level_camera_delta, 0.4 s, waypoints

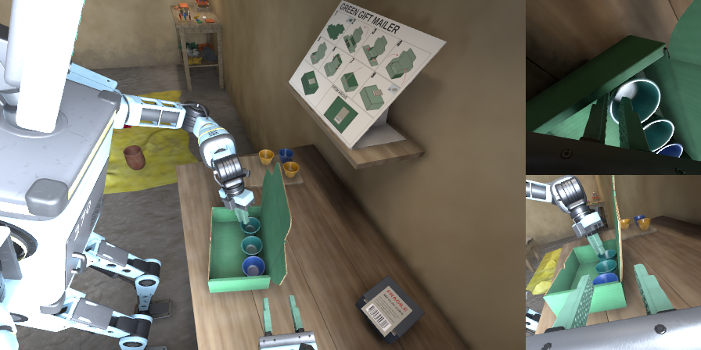R 76 615 220, -11 14 98, 99 0 11, 50. L -22 716 528, 24 95 -19, 76 -30 -58, 14. Base. Camera 1553, 4 69 72, 100 -6 0

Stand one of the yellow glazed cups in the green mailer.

R501500501500500500500 L491441535500500500505 B499500500
